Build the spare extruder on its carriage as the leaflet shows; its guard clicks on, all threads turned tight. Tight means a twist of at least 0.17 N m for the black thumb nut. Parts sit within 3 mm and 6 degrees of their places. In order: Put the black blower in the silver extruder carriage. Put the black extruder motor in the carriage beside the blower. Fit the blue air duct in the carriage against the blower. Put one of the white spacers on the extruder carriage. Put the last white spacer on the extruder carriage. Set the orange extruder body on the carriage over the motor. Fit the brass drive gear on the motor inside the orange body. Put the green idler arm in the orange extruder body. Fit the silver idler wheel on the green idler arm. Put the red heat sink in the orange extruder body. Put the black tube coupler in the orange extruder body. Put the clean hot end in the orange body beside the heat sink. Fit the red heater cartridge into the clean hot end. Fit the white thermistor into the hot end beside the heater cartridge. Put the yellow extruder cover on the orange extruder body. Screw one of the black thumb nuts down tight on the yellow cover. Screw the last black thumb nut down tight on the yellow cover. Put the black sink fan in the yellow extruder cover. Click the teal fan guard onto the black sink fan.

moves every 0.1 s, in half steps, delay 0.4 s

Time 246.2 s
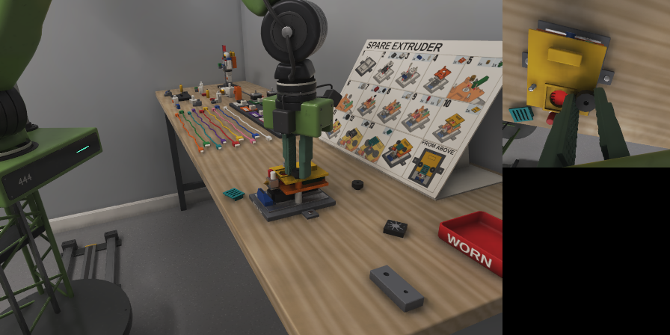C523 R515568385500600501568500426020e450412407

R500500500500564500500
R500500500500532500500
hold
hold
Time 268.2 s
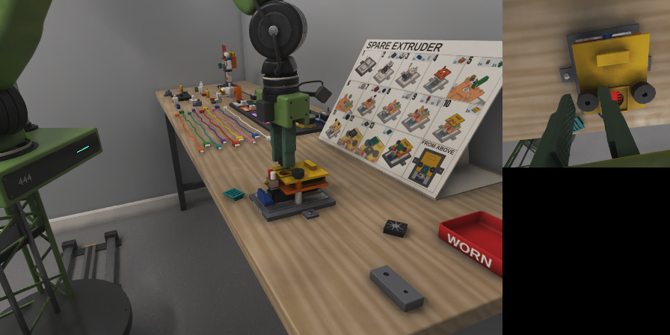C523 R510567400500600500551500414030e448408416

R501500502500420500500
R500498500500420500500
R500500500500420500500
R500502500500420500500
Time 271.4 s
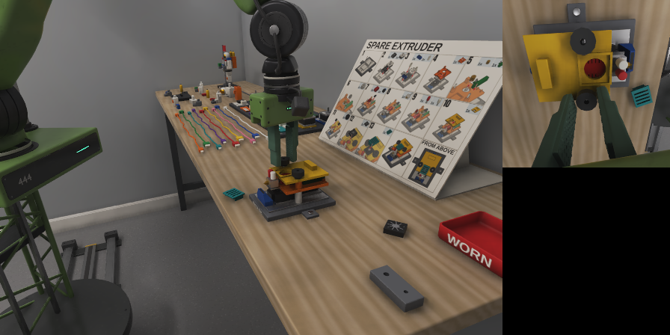C523 R510567400500600500412500452023e448408416

R500500500500580500500
R500500500500580500500
R500500500500580500500
R500500500500580500500
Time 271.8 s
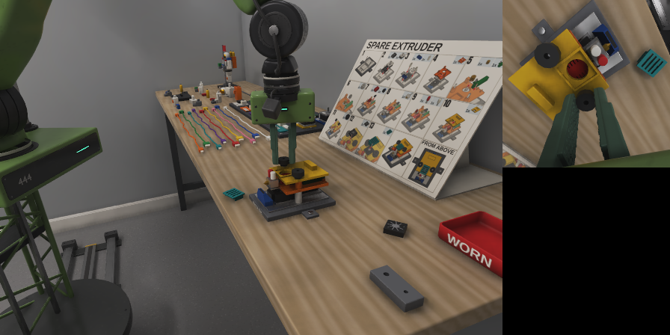C523 R510567400500600500401500511020e448408415

R500500500500580500500
R500500500500580500500
R500500500500580500500
R500500500500582500500
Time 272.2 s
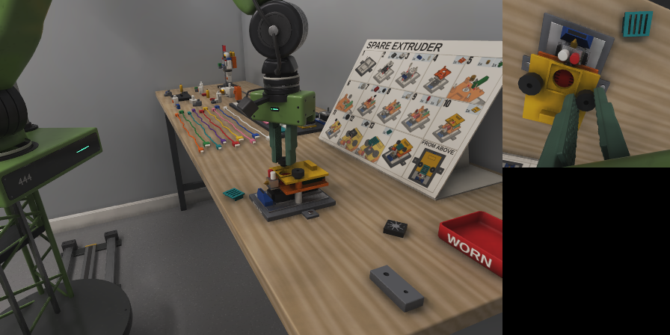C523 R510567400500600500425500566020e448408415

R500500500500582500500
R500500500500580500500
R500500500500580500500
R500500500501580502500
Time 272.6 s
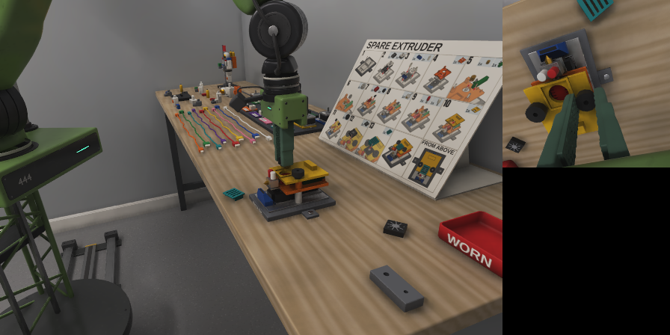C523 R511567400500600500477500597020e448408415

R500500500501580502500
R500500500500580500500
R500500500500580500500
R498500501500580500500
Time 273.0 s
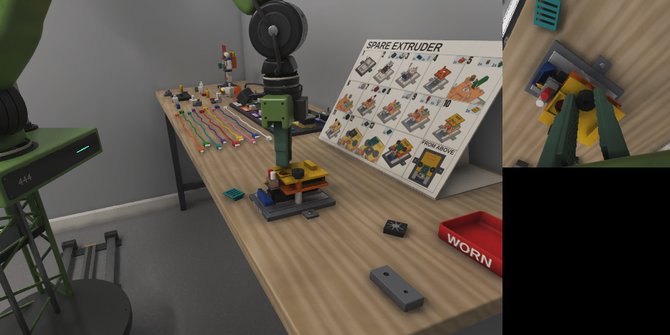C523 R511567399500600500539500592020e448408415

R498500501500580500500
R498500501500580500500
R498500501500580500500
R498500501500580500500
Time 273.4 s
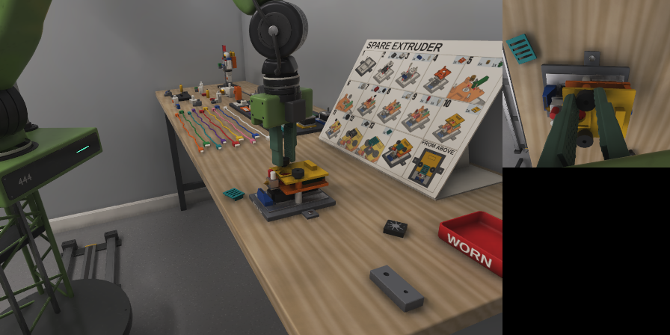C523 R510567399500600500585500553020e448408415

R498500501500580500500
R498500501501580502500
R498500501501580502500
R498500501500582500500
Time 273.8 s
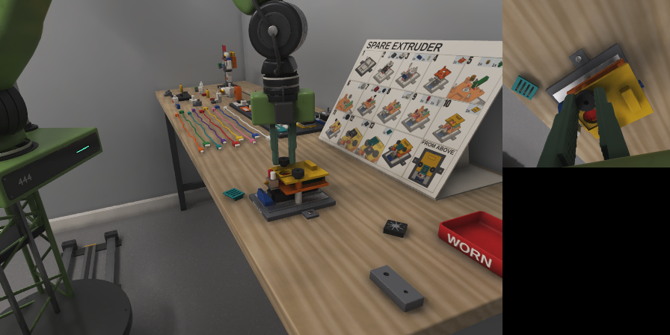C523 R510567399500600500600500494020e448408415

R498500501500582500500
R498500501501580502500
R500500503501580502500
R500500503500580500500
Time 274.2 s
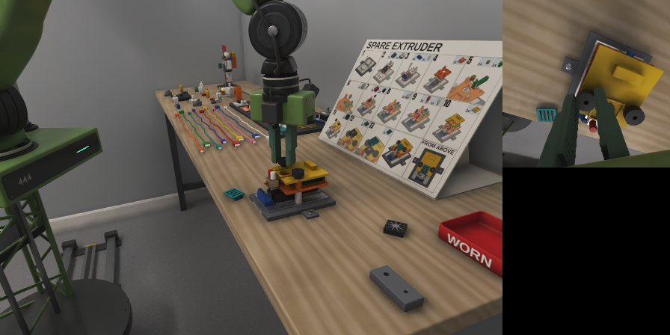C523 R510567399500600500578500437020e448408415

R500500500500564500500
R500500500501532502500
hold
R501500502500502500500
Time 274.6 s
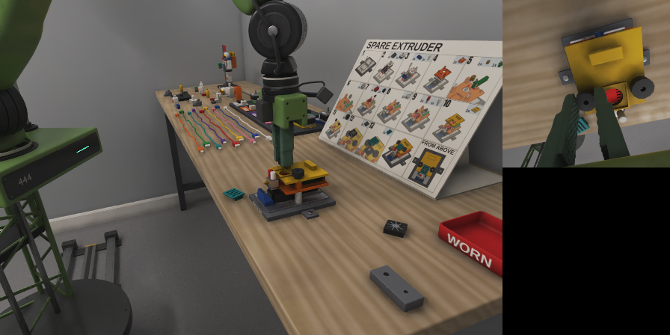C523 R510567399500600500527500404020e448408415

hold
hold
R500500500500464500510
R500500500500430500509
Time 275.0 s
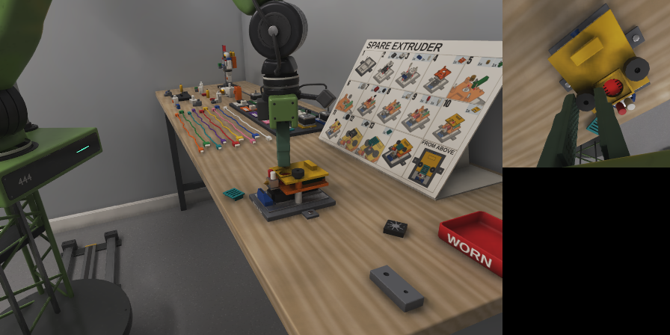C523 R510567399500600500498500400020e448408415

R500500500500420500500
R500500500500420500500
R500500500500420500500
R500500500500420500500
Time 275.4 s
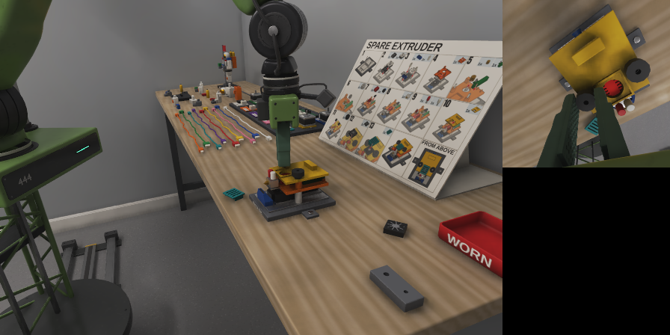C523 R510567399500600500508500400023e448408415

R500500500500420500500
R500500500500420500500
R500500500500420500500
R500500500500420500500
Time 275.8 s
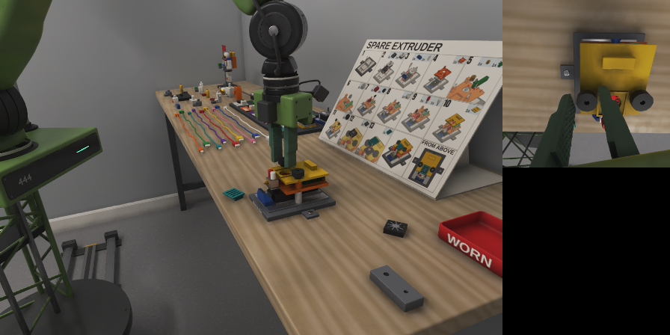C523 R510567400500600500564500423029e448408416

R502500499500418500500
R502500499500418500500
R500500500500420500500
R500500500500420500500
